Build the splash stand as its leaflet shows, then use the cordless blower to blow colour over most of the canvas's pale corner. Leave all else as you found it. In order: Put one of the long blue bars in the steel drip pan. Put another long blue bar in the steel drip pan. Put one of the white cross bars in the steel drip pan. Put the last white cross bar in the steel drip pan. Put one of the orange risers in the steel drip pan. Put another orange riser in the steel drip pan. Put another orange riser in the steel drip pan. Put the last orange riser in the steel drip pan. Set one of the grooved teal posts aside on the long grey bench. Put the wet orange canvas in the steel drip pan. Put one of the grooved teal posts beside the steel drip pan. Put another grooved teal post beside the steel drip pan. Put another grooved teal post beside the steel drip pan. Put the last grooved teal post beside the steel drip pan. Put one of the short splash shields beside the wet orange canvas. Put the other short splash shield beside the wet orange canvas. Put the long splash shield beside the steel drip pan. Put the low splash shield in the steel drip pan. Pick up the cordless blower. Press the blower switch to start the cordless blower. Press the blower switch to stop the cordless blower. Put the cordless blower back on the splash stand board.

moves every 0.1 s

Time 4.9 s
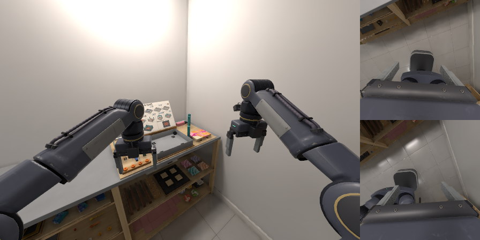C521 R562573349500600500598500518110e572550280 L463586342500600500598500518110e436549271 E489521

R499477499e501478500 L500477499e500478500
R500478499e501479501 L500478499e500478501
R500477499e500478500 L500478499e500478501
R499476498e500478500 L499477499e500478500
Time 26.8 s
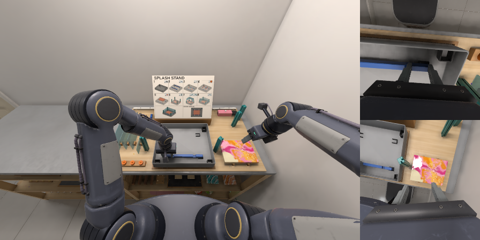C547 R584623332493597525597500526060e579539244 L483678338500600504400500501043e449554309 E500547

L500506499500500500500
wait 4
L499500499500500500510
L499500499500500500507
hold
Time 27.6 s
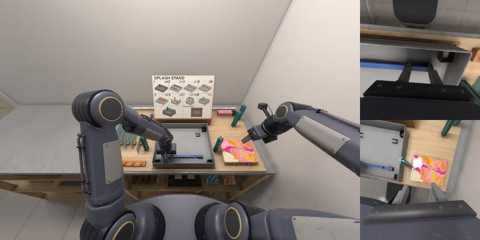C547 R584623332493597525597500526060e579539244 L483680338500600504400500501047e450555310 E500547

hold
hold
hold
L499492499
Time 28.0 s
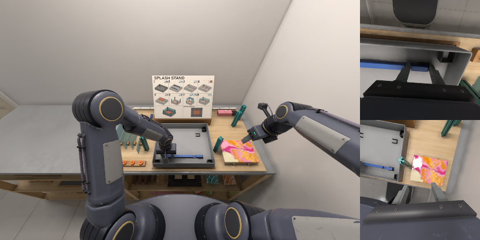C547 R584623332493597525597500526060e579539244 L483680338499600504400499501050e450555310 E500547

L499480500
L498471502500498500500
L495470505499494500500
L494474507499489500500
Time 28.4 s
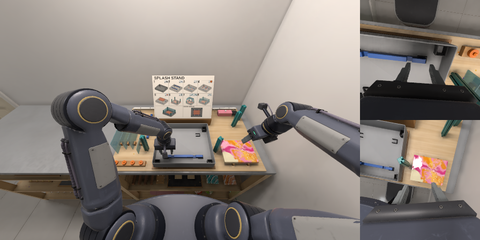C547 R584623332493597525597500526060e579539244 L482668340499600503400499495050e445550305 E500547

L494482508499484500500e497494490
L494487508499481499486e500496493
L493490508498481499500
L492490510498481499500
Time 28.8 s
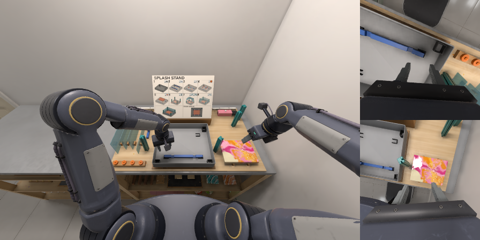C547 R584623332493597525597500526060e579539244 L479663344500600501405500469050e444548301 E500547

L491491510499481500500
L492491510499481500500
L492492510499482500500
L492493511499482499500
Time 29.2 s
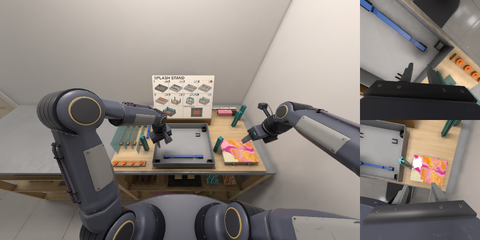C547 R584623332493597525597500526060e579539244 L476659348500600499417499445036e443548301 E500547

L492493511499481499500
L492493510499481499500
L492494510499482499500
L492494510499481499500
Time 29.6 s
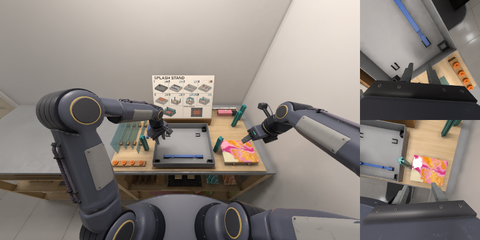C547 R584623332493597525597500526060e579539244 L473657353502600498435500424036e442548301 E500547

L492494511499481498500
L492494511500482498500
L492495510499481499500
L493495510499481499500
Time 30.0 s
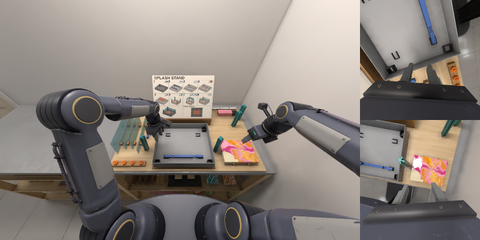C547 R584623332493597525597500526060e579539244 L470655358505600497458499409036e442549302 E500547

L493496510499481499500
L492496511500481499500
L492496511500481499500
L492496511500481498500
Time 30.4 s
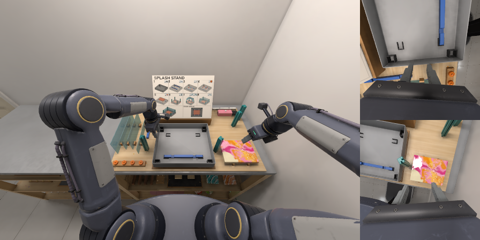C547 R584623332493597525597500526060e579539244 L467653363507600498485499401036e442549303 E500547

L493497511501482498500
L492498511501482498500e504501503
L492498511500482499500
L492498511500481499500
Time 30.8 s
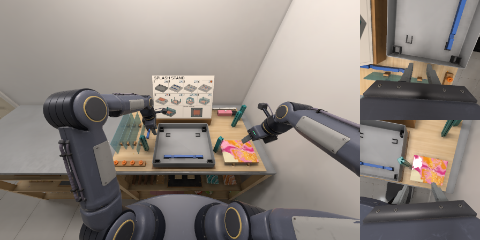C547 R584623332493597525597500526060e579539244 L464653368510600501508500400036e443550304 E500547

L492498511500481498500
L492498511501481498500
L492499511501481499500
L493500511501481499500
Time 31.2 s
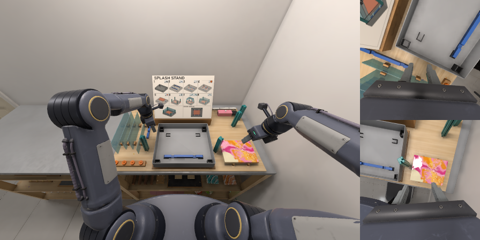C547 R584623332493597525597500526060e579539244 L460652373511599505539500408036e444551305 E500547

L492500511501481498500
L491500512501481498500
L491500512501481499500
L491501512501481499500
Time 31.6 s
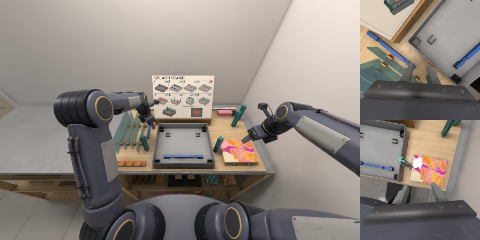C547 R584623331493597525597500526060e579539244 L457653378511599509563500422036e445552307 E500547

L492502512502482499500
L490503513502482499500
L490503514501481499500
L490503513501481499500
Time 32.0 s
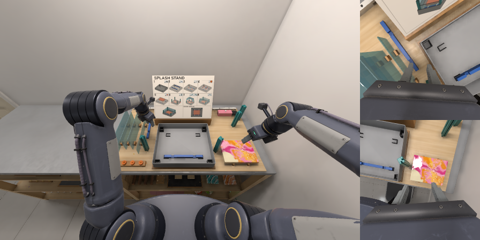C547 R584623331493597525597500526060e579539244 L453654385510599513581500442036e446554310 E500547

L492503511502481499500
L493502510502482500500
L493502509502482500500
L492503510502481500500
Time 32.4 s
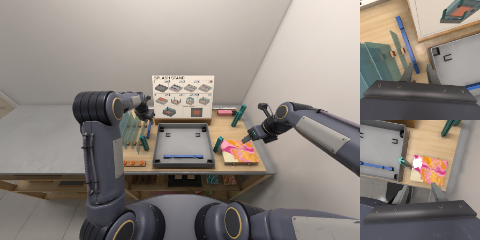C547 R584623331493597525597500526060e579539244 L450656389506598518594501466036e449556312 E500547

L491503510502481499500
L492503510501482499500
L492503510501482500500
L493503508501484500500e513507507
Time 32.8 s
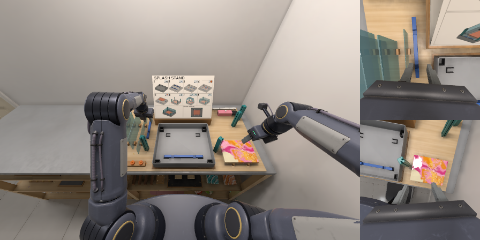C547 R584623331493597525597500526060e579539244 L447657394501598521600500492036e453559314 E500547

L494502506502488500500
L496501504501492500500
hold
hold
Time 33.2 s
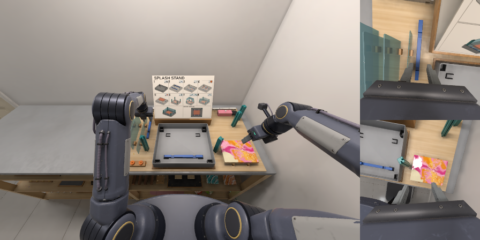C547 R584623331493597525597500526060e579539244 L446658395499598522600500502036e456560316 E500547

hold
hold
hold
L499500498
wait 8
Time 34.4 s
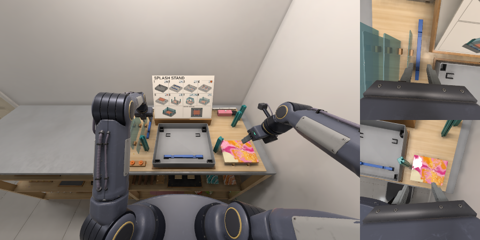C547 R584623331493597525597500526060e579539244 L445658395499598522600500502036e455560316 E500547

L500507499497500500500
L500515499493499500500
L500522499488499499500
L499525499487499499500
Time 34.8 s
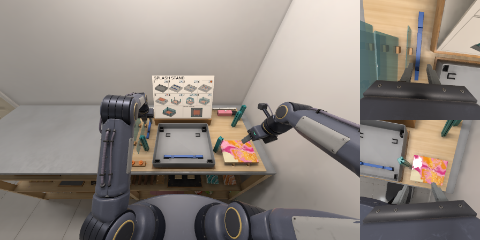C547 R584623331493597525597500526060e579539244 L446665395500600510600500502036e456566321 E500547

L499530499491499500500
L500531500
L500526499
L499519499
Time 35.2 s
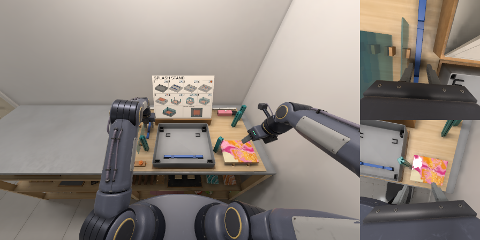C547 R584623331493597525597500526060e579539244 L446677395499600504600500503036e456575327 E500547

L499516499
L499513499500500500464
L500508499
hold
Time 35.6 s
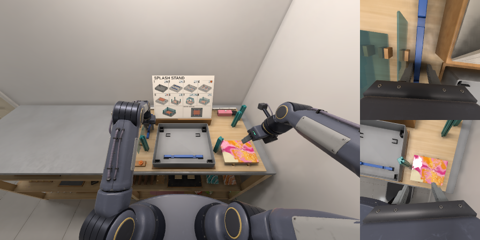C547 R584623331493597525597500526060e579539244 L446682395499600504600501503032e456578329 E500547

hold
hold
hold
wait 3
L500487499
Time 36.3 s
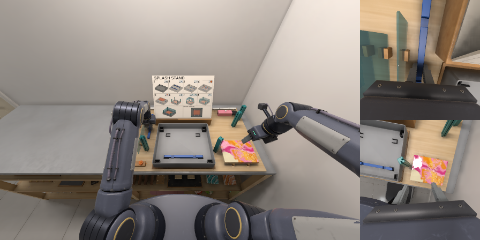C547 R584623331493597525597500526060e579539244 L446682395499600504600501503015e456579329 E500547

L500474499
L500459499
L499451498
L499446496
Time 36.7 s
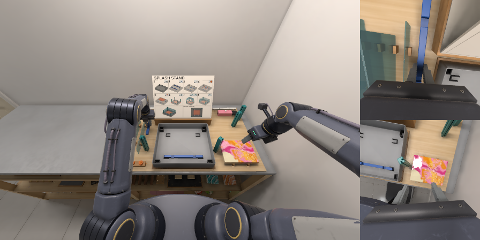C547 R584623331493597525597500526060e579539244 L446670395499600504600500503015e455571324 E500547

L500447492500499499500
L501447484499496498500e501474478
L502450476498493498500
L504456467497491497500
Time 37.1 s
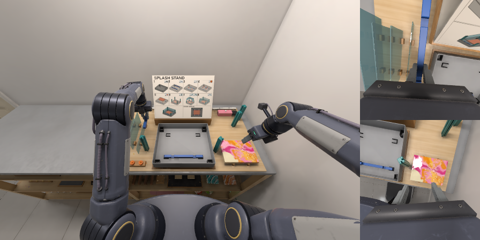C547 R584623331493597525597500526060e579539244 L446645389501600503600499508015e455559314 E500547

L507461461497492497500
L514467459497499497500
L521473462497507497500
L523482473498514498500
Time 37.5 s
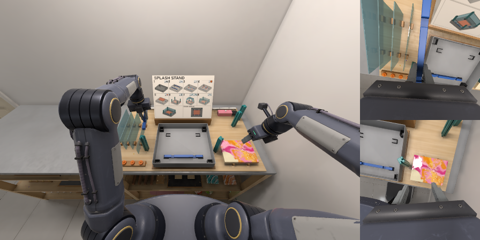C547 R584623331493597525597500526060e579539244 L450632376505600500599495513015e454547300 E500547

L522491484499518500500
L522498491499519500500
L522502495500519500500
L520504497501519500500
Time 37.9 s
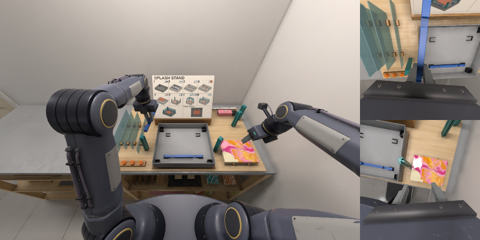C547 R584623332493597525597500526060e579539244 L461629369505600497599494484015e454545297 E500547

L519504499501519500500
L518505500501519500500
L517505502501518500500
L517506502501518500500
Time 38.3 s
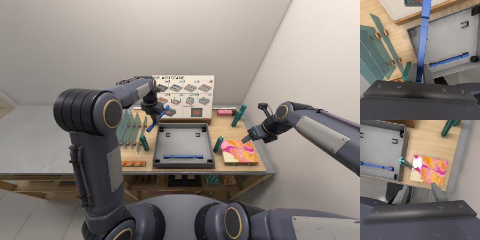C547 R584623332493597525597500526060e579539244 L469632370504600497591495458015e456546298 E500547

L518508503501519500500
L519509504501519500500
L519509505501519500500
L518509505502519500500e510507509
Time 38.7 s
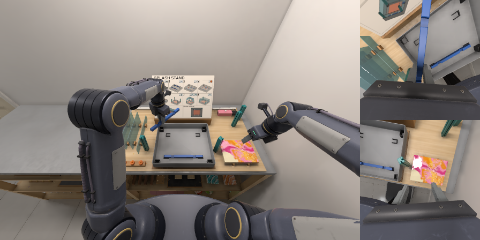C547 R584623332493597525597500526060e579539244 L477635372503600497576496435015e459549302 E500547

L516509505502519499500
L516509505502518499500
L516509506501518499500
L516510506501519499500
